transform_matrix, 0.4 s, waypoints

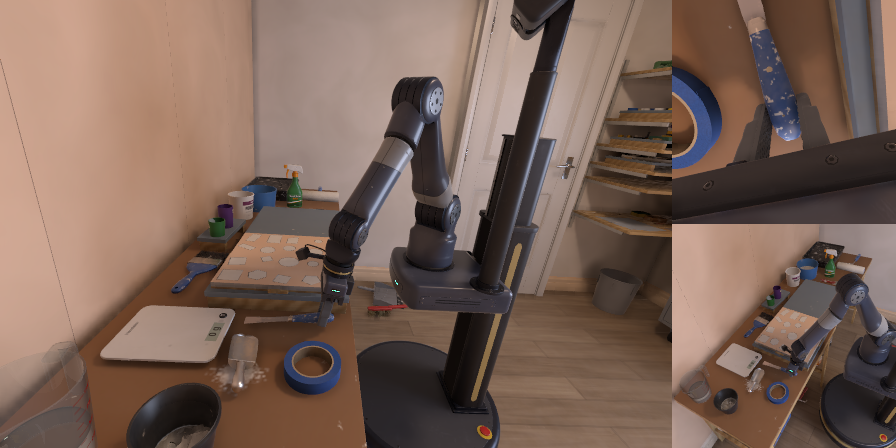R 398 293 34, 20 1 -98, 4 -100 -1, 27. Base. Camera 410 901 484, -4 -94 -34, -100 2 7
matrix: 0.980 0.039 0.196 0.398 0.037 -0.999 0.013 0.293 0.196 -0.006 -0.981 0.034; gripper: 0.027
base: 0.000 0.000 0.000

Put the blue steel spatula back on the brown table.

matrix: 0.985 -0.123 0.117 0.429 -0.136 -0.985 0.106 0.322 0.102 -0.120 -0.987 0.084; gripper: 0.000
